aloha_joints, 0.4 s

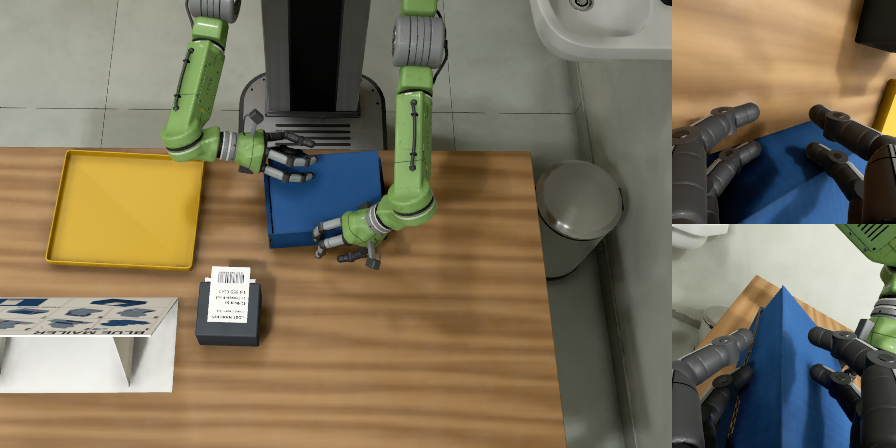R joints 11 -26 71 39 116 -118 0, 461 -24 944, 5 97 -23, 86 7 51, 44, tips 18 -33 147, 18 28 147, -18 31 148, -18 -36 148. L joints -3 22 53 9 64 -96 121, 625 23 868, 4 -57 -82, 6 -82 57, 40, tips 18 28 147, 18 -28 146, -18 -28 147, -18 28 147. Torso joints 728. Base. Camera 1232 -40 2399, -40 4 -92, 2 100 4
[-0.058, 0.381, 0.917, 0.154, 1.118, -1.671, 2.112, 0.31, 0.018, 0.028, 0.147, 0.018, -0.028, 0.146, -0.018, -0.028, 0.147, -0.018, 0.028, 0.147, 0.190, -0.453, 1.245, 0.673, 2.022, -2.064, 0.006, 0.35, 0.018, -0.033, 0.147, 0.018, 0.028, 0.147, -0.018, 0.031, 0.148, -0.018, -0.036, 0.148, 0.728, 0.000, 0.000, 0.000]

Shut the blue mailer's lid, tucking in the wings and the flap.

[0.018, 0.356, 1.058, 0.155, 1.207, -1.849, 2.010, 0.31, 0.018, 0.028, 0.147, 0.018, -0.028, 0.146, -0.018, -0.028, 0.146, -0.018, 0.028, 0.147, 0.148, -0.584, 1.361, 0.730, 1.803, -2.033, 0.264, 0.35, 0.018, -0.032, 0.147, 0.018, 0.028, 0.146, -0.018, 0.021, 0.144, -0.018, -0.028, 0.147, 0.728, 0.000, 0.000, 0.000]
